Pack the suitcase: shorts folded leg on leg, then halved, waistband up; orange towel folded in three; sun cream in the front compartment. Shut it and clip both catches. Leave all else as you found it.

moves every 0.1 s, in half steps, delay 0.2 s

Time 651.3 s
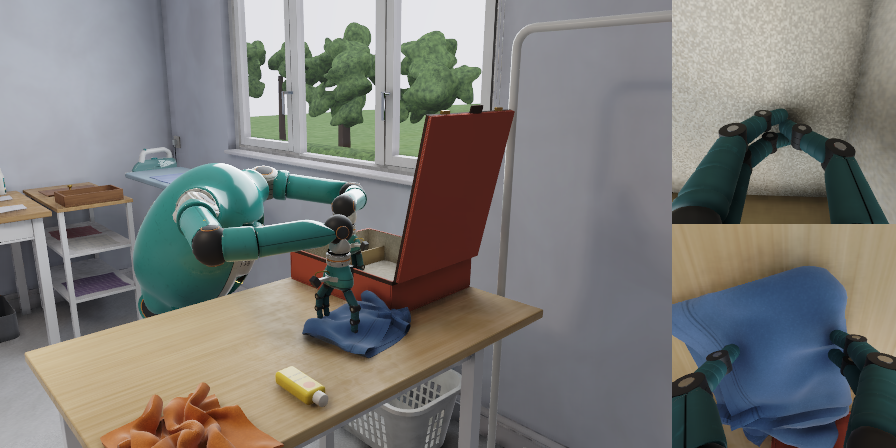C515 R498649573500600500435500576100t500441646i512558647m488558647e426596558 L507655655509599490424500434000t500503642i512496647m488506639e512603736

hold
R500504500
R500506500
R500508500
R500508500
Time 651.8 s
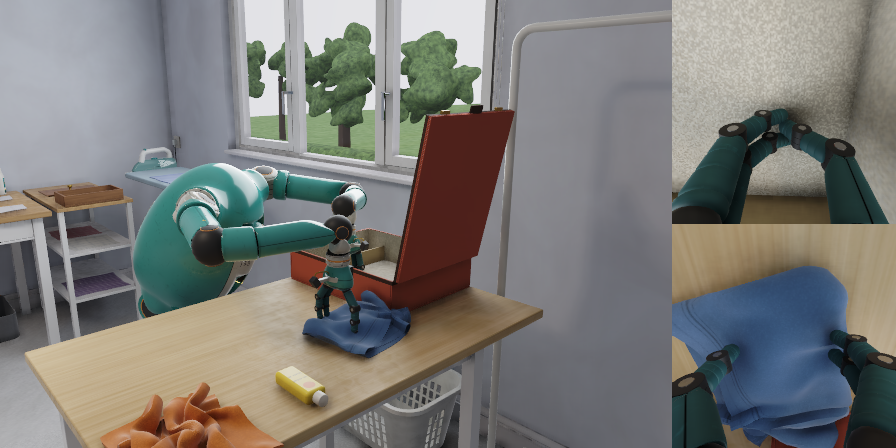C515 R498650573500600500435500576100t500441646i512558647m488558647e426596558 L507655655509599490424500435000t500503642i512496647m488506639e512603736

R500508500
R500508500
R500510500
R500510500
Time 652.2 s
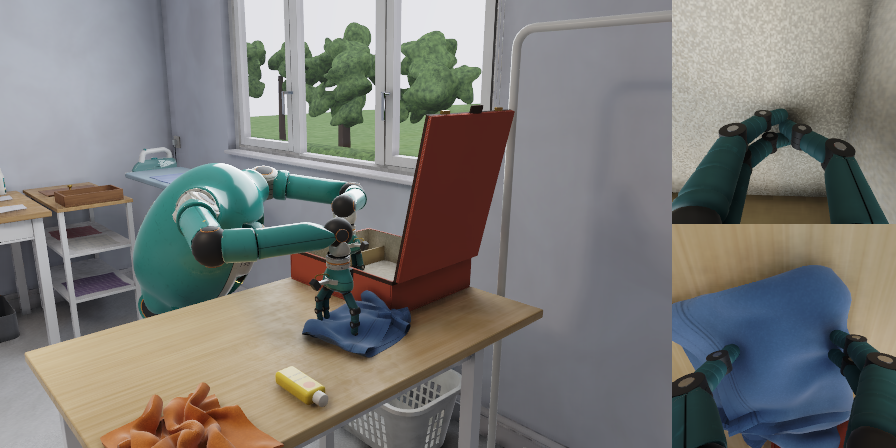C515 R498652573500600500435500576100t500441646i512558647m488558647e426597558 L507655655509599490424500435000t500503642i512496647m488506639e512603736

R500508500
R500508500
R500510500
R500510502
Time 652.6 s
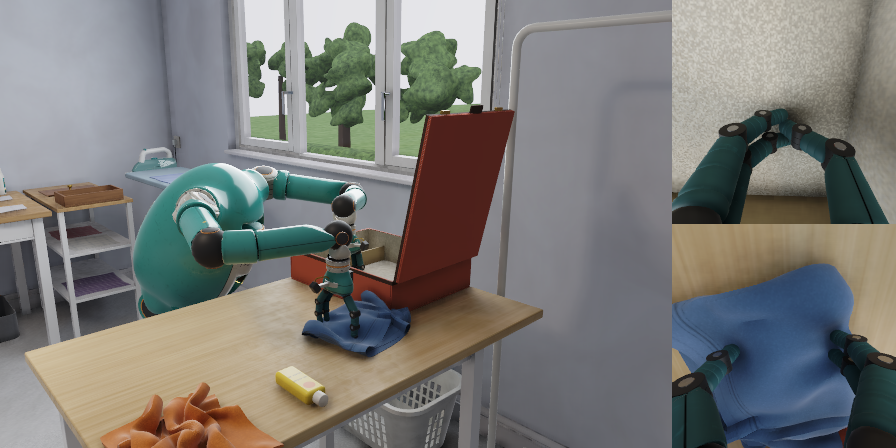C515 R498654573500600500435500576100t500441646i512558647m488558647e426598558 L507655656509599490424500434000t500503642i512496647m488506639e512603736

R500510500
R500500500
Rm500499500
hold
